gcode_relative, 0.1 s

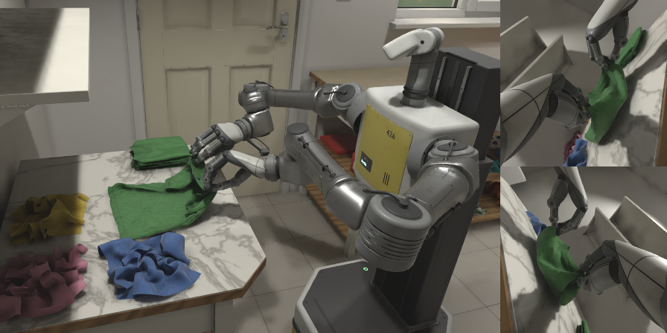R 615 -140 880, 83 5 -56, 42 61 67, 0, tips 18 48 133, 25 63 136, 6 60 135, -11 56 131. L 615 15 882, 72 -7 -69, -50 64 -58, 0, tips 18 -47 133, 26 -62 136, 6 -60 135, -11 -55 131. Base. Camera 843 914 1457, -30 -82 -49, -95 31 5

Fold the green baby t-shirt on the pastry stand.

T1 G91 G1 X-8.3 Y-0.1 Z-4.4 A0.2 B0.2 C0.0 S0.0
T2 G91 G1 X-8.2 Y-0.1 Z-4.9
T2 M100 (thumb) 0.1 0.6 0.9
